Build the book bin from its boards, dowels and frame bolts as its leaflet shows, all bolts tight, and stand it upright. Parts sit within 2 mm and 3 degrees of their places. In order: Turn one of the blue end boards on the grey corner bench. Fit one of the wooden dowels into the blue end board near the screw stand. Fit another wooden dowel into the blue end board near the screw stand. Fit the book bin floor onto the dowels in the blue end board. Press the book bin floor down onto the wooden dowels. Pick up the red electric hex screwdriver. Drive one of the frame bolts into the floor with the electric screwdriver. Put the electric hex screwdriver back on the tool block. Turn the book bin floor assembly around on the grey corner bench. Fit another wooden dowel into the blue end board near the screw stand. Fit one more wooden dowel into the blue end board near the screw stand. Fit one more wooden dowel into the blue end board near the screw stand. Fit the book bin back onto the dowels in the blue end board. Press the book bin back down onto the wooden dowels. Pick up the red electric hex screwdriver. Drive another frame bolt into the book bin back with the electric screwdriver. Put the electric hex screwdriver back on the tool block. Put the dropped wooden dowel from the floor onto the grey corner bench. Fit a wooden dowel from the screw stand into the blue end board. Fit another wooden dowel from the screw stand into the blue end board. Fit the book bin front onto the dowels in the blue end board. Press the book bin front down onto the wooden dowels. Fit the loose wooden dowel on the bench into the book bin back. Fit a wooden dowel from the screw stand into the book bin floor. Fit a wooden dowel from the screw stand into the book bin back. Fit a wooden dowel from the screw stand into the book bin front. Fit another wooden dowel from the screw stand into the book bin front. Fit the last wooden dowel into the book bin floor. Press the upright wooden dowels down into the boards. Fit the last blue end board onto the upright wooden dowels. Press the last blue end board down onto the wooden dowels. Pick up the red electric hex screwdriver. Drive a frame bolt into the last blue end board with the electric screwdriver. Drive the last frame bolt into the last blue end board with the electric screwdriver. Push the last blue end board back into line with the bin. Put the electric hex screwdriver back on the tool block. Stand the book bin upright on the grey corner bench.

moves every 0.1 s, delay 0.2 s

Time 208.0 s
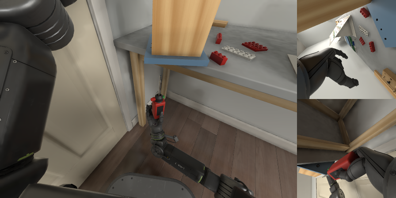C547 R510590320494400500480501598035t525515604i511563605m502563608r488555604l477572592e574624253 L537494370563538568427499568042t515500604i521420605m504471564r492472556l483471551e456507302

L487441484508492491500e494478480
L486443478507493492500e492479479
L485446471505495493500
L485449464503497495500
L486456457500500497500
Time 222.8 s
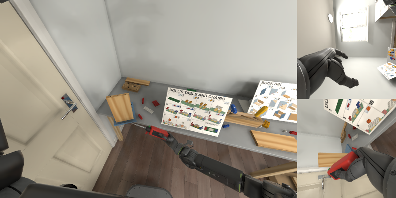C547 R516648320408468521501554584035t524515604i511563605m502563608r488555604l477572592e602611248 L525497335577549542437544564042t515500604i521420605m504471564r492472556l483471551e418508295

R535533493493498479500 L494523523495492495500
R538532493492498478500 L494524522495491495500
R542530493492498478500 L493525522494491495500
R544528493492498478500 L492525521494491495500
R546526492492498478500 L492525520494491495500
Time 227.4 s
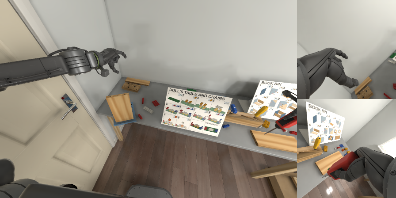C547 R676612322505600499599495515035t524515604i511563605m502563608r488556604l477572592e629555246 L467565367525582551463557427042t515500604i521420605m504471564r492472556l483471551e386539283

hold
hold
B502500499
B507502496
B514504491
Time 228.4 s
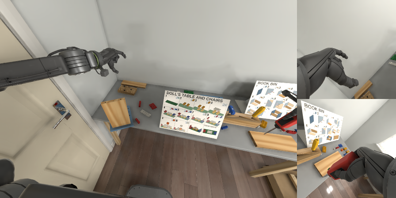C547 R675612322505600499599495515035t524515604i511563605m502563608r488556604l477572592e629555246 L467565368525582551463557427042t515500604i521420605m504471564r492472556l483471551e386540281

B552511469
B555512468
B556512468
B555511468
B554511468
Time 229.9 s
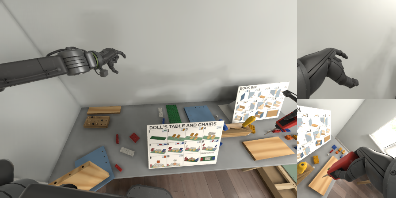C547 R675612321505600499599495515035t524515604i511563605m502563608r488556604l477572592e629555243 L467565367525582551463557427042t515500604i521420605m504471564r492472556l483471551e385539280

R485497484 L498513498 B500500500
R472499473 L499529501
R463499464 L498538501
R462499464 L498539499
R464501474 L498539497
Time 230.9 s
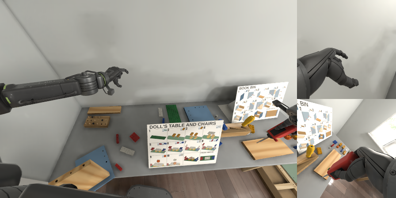C547 R657615311506600499599494515035t524515604i511563605m502563608r488556604l477572592e631555232 L467589368526582551463557427042t515500604i521420605m504471564r492472556l483471551e386550285

R484519549 L498540497
R485519550 L498539497
R485519551e479510557 L498540497501500499500e506520505
R486519548e476510554 L499538498e507521505
R489512534 L499527498
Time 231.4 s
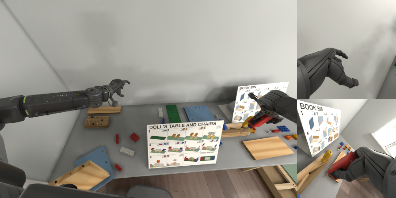C547 R650625331505600498599495515035t524515604i511563605m502563608r488556604l477572592e627559252 L466606367526582551463557427042t515500604i521420605m504471564r492472556l483471551e387559286

L499513498500500500500
hold
hold
hold
hold
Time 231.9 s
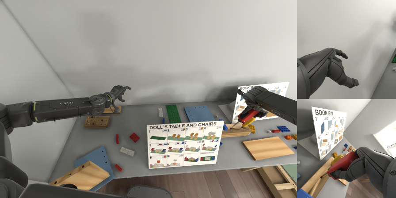C547 R647629342505600498599495515035t524515604i511563605m502563608r488556604l477572592e621561266 L467615366526582551463558427042t515500604i521420605m504471564r492472556l483471551e389565286

hold
R499498500 L499500501
R500498500 L500500501
R500498500
hold
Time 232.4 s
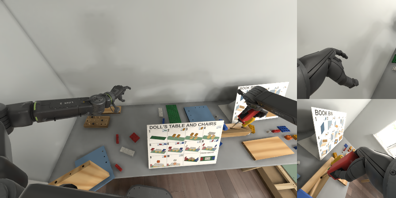C547 R647629342506600499599495515035t524515604i511563605m502563608r488556604l477572592e621561266 L466615367526582551463557427042t515500604i521420605m504471564r492472556l483471551e389565287

hold
R499499499
R499503499
R499507499500501500500
R499508499
R499508499
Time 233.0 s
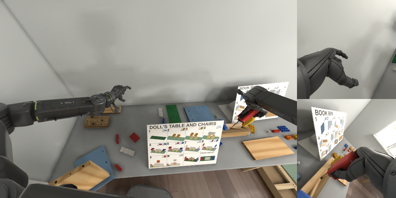C547 R648630343505600499599495515035t524515604i511563605m502563608r488556604l477572592e620562267 L467615367526582551463558427042t515500604i521420605m504471564r492472556l483471551e389565287

R499508499
R499508499
L499499499
hold
hold
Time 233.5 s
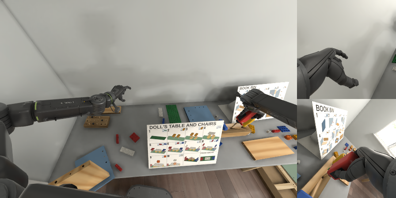C547 R648634343505600498599495515035t524515604i511563605m502563608r488556604l477572592e619564268 L467615367526582551463558427042t515500604i521420605m504471564r492472556l483471551e389565287

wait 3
R499498498
hold
hold
R499497498
hold
hold
R499507498
R499516499
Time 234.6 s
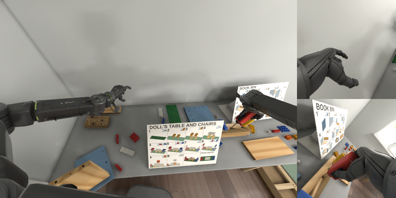C547 R648635343505600499599495515035t524515604i511563605m502563608r488556604l477572592e619564268 L467615367526582551463558427042t515500604i521420605m504471564r492472556l483471551e389565287

R499523499
R499524499
R499524498
R499520498
R499514499
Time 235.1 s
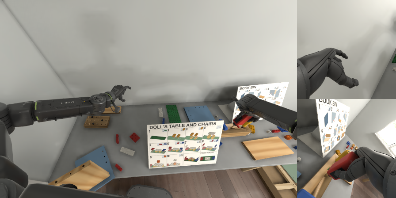C547 R648643343505600498599495515035t524515604i511563605m502563608r488556604l477572592e617568270 L467615367526582551463558427042t515500604i521420605m504471564r492472556l483471551e389565287

R499509498
hold
hold
hold
hold
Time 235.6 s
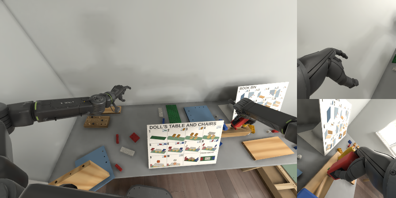C547 R648649343505600499599495515035t524515604i511563605m502563608r488556604l477572592e615571272 L467615367526582551463558427042t515500604i521420605m504471564r492472556l483471551e389565287

R500500499t497523494i502487498m501492498 L500491499501507502500
Rt499508499i501496500m500497500 L499482499502514504500
Rt500499500i500501500m500501500 L499475500503520506500
Rt500499500i500501500r500502500l500501500 L498473500503521506500
R500499499t500499500i499502500m500502500r500503500 L499472500503522506500
R500497499t500499500i499503500m500503500r500504500 L499472500503522506500
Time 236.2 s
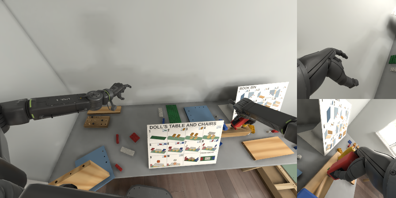C547 R648649343505600499599495515037t525514604i512563606m502563608r488556604l477572592e615571272 L467611367529582549452557434042t515500604i521420605m504471564r492472556l483471551e388561286

R500492499t497496500i500506500m501506499r500505499l501503499 L499472499502522506500
R499486499t492491500i501512499m501510498r501511499l501509497 L499473498502521506500
R499478499t490488500i504513499m501510498r501516499l501511496 L499474496502521506500
R499471499t492492500i503508499m501508498r500513499 L499477493503521507500
R500465498t495496500i502503500r500510499l500505498 L499481488503522507500
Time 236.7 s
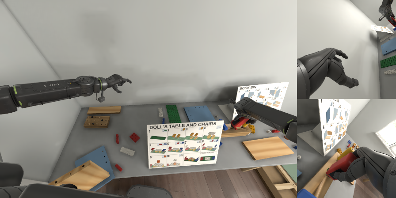C547 R648648343505600498599495514045t524510604i512568606m502568608r488560604l477574592e616570271 L467600367536583542430554454042t515500604i521420605m504471564r492472556l483471551e387551286

R500463499t497500500i503500500m501501499l499501499 L498484484503522506500
R500472499l500499500 L498488479502522506500
R499484499l500498501 L498491475502521506500
R499492499l500499501 L498494471502521506500
R499495499t499500500l500499500 L499497468502521506500
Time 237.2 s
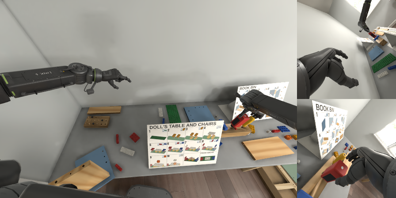C547 R648634343506600499599495515064t514501604i517578605m503577605r489577602l477582589e620564268 L467591362541585533413547484042t515500604i521420605m504471564r492472556l483471551e388545287

R499495499l500498501 L499498465503522506500
R500496499 L499499463502522507500
R500496498 L499499463502522507500
R500496498 L499499463502522506500
R499495499 L500500464502522506500
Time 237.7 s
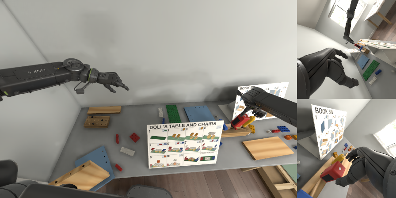C547 R648631343505600499599495515064t513501604i517578605m503577605r489578602l477579590e620563267 L466590348541588523409539515042t515500604i521420605m504471564r492472556l483471551e387543284

R499495499 L500500464502522506500
R500495499 L500500463502522506500
R500496499 L499500463503522506500
R500496498 L500499463502522506500
R499496498 L500499463502522507500
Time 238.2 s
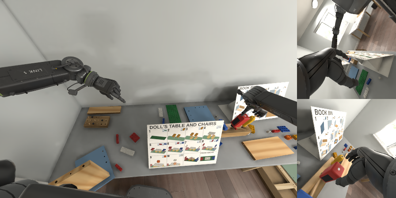C547 R648630343505600499599495515064t513501604i517578605m503577605r489578602l477579590e620562267 L466590333538591513416529545042t515500604i521420605m504471564r492472556l483471551e386542282

R500496498 L500499463502522507500
R500496499 L500500463502522506500
R500496499 L500500463502522506500
R499495499 L500500464502522506500e504492504
R499495499 L500501466503522506500e506490506
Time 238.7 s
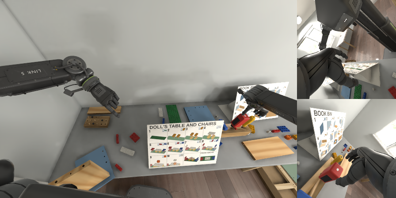C547 R648628343505600499599495515064t513501604i517578605m503577605r489578602l477579590e621562267 L465590317532595505433519571042t515500604i521420605m504471564r492472556l483471551e386541282

R499495499 L500502469503522506500
R499496499 L500504474502522506500
R499496499 L500505478502522506500
R500496499 L501507483502521507500
R500495499 L501508487502521507500
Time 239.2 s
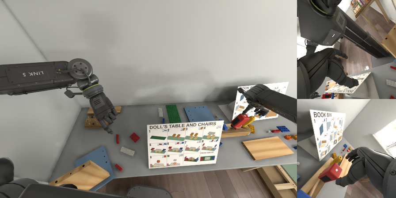C547 R648627343505600499599495515064t513501604i517578605m503577605r489578602l477579590e621561266 L465591303524597500458510590042t515500604i521420605m504471564r492472556l483471551e388538284

R500495498 L501510492502521506500e521488520
R499495498 L500511495503522506500e525482520
R499496499 L500512498503522506500e529478520
R499496499 L500512498503522507500e532477520
R499496499 L500512499503521507500e533479519
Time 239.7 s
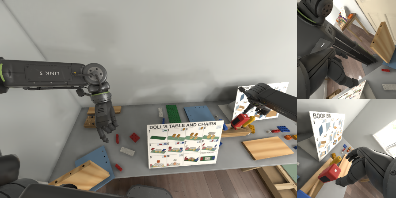C547 R648625342505600499599495515064t513501604i517578605m503577605r489578602l477579590e621560266 L465595298514599497489504599042t515500604i521420605m504471564r492472556l483471551e395533292

R499495499e499494502 L500512499503521506500e533482517
R499495499e499493503 L500512499503521506500e533485516
R499495499e499493503 L500511498502520506500e532488515
L500508498502514504500
hold
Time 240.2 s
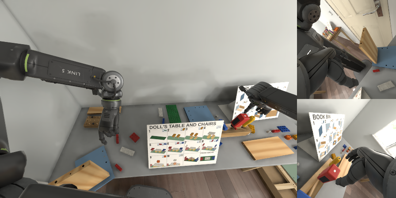C547 R647624343505600499599495515064t513501604i517578605m503577605r489578602l477579590e621559266 L465600298505600498518501598042t515500604i521420605m504471564r492472556l483471551e409524300

hold
hold
L498499499500500500500
hold
Lt497499500i497503500m500482530r499486533l501499522
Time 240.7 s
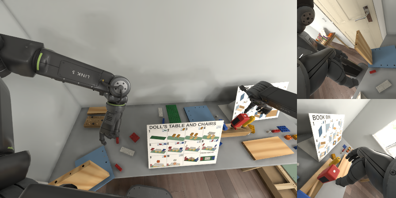C547 R647623343505600499599495515064t513501604i517578605m503577605r489578602l477579590e621558266 L465602298500600500533500594042t515500604i521420605m504471564r492472556l483471551e414522302

Lt497504501i497497501m499448542r496451547l497478540
L499500499t498509500i498492500m499447536r496440540l492443533
Lt499509499i499491499m499459514r499448515l491445516
Lt500506499m500485501l496465498
Lm500489499l501490496
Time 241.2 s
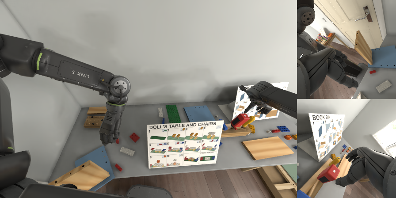C547 R647623343505600499599495515064t513501604i517578605m503577605r489578602l477579590e621558266 L465602298500600500533500594068t513504605i518416606m504432605r489435603l480451590e414522302

Ll501494497
hold
hold
B499500503
B497499513
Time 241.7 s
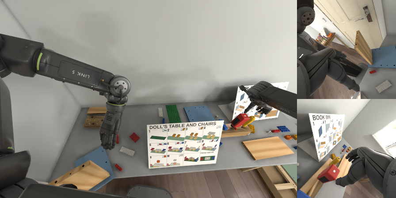C547 R647623343505600499599495515064t513501604i517578605m503577605r489578602l477579590e621558266 L465602298500600500533500594081t513510603i518411604m503411605r490411603l476413587e414522302

B493498526
B490497540
B486496551
B484494561
B482494568
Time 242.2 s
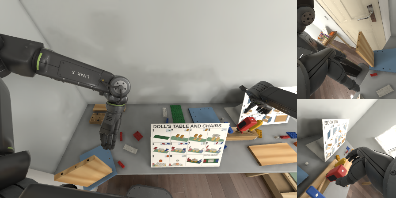C547 R647623342505600499599495515064t513501604i517578605m503577605r489578602l477579590e621558265 L465602298500600500533500594081t513510603i518411604m503410605r490411603l476412586e414522301

B481493572
B481493573
B481493572
B482494567
B484495560
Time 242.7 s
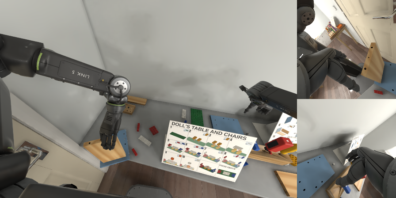C547 R648623343505600499599495515064t513501604i517578605m503577605r489578602l477579590e621558266 L465602298500600500533500594081t513510603i518411604m503410605r490411603l476412586e414522302

B487496551
B490497539
B493498526
B497499512
hold
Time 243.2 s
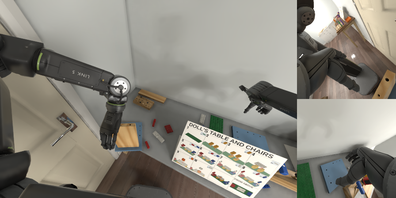C547 R648623343506600499599495515064t513501604i517578605m503577605r489578602l477579590e621558267 L465602298500600500533500594081t513510603i518411604m503410605r490411603l476412586e415523303

hold
hold
hold
hold
R499505498 L501500514t500491501i500504501m500505500r500504500l500503502e512494503
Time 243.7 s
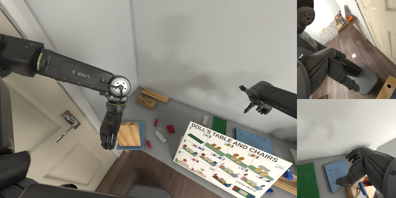C547 R647623343505600498599495515064t513501604i517578605m503577605r489578602l477579590e621558266 L465602298500600500533500594081t513510603i518411604m503410605r490411603l476412586e414522302

R500511498 L504502530i500509501m500511500r500509500l500507504e522489506
R501517499 L506508541t500492501i500512501m500512500r500511500l501509504e529493511
R501518499 L506515541t500494500i500505500m500505500r500504500l501504502e529502514
R501518498 L506522538i500504500m500504500r500504500l500503501e526512516
R500516497 L504526533t500491500i500502500e523517516
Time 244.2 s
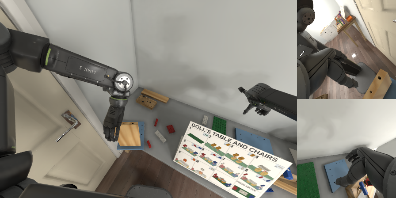C547 R648625343505600499599495515064t513501604i517578605m503577605r489578602l477579590e621559267 L466603304500600499533501594072t513503604i517418606m504417605r490417603l476417588e420520304

R499510498 L502519522t500499500i500501500r500501500l499500500
L500510511r500501500l500501501
L499503503
hold
L499500498501501500500
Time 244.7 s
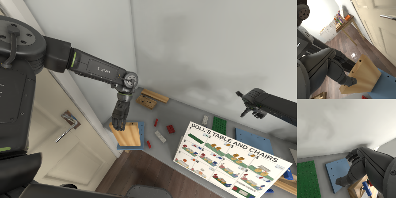C547 R648633342505600498599495515064t513501604i517578605m503577605r489578602l477579590e620561267 L468612319500600499533501594061t513496604i517423606m504423605r490422603l476421590e428525309

Ll500499500
R499499499 L499500499
L499501499
L499509499
L499518499
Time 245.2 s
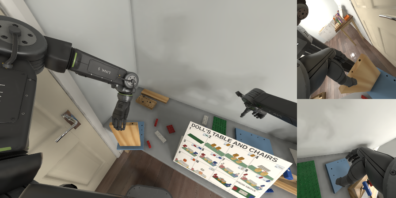C547 R648633342505600499599495515064t513501604i517578605m503577605r489578602l477579590e620562268 L468612319500600500534500594062t513497604i517423606m504423605r490422603l477422591e428525309

L500524499
L500526499
L500526498500500499500
L500526498
L500526498
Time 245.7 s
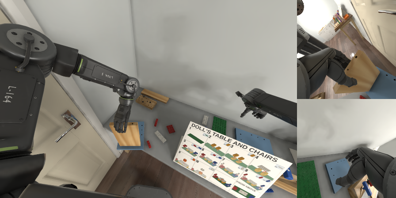C547 R648633342505600499599495515064t513501604i517578605m503577605r489578602l477579590e620562268 L469619319499600500534500594062t513498604i517423606m504423605r490422603l477422591e430530312

L500525498
L499517498
hold
hold
L499500499
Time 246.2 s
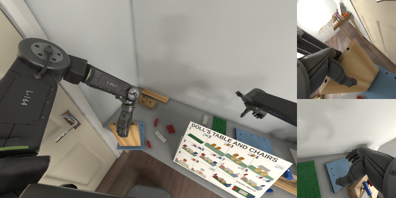C547 R648633342505600499599495515064t513501604i517578605m503577605r489578602l477579590e620562268 L469630319500600499534500594062t513498604i517423606m504423605r490422603l477422591e432537314

hold
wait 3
L498499498
hold
hold
hold
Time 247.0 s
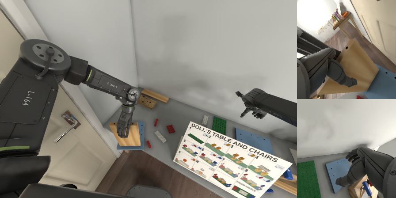C547 R648633342505600499599495515064t513501604i517578605m503577605r489578602l477579590e620562268 L469631319500600500534500594062t513498604i517423606m504423605r490422603l477422591e432537314

hold
L499500499t502486500i500513500m500512500r500513500l499502500
Lt503474500i501514501m499511502r498515501
Lt504467497i501512501m499510502r498514501l499503501
Lt503470494i500511500m500510501r499512500l501506501
Lt504471491i500512500m500512500r501512499
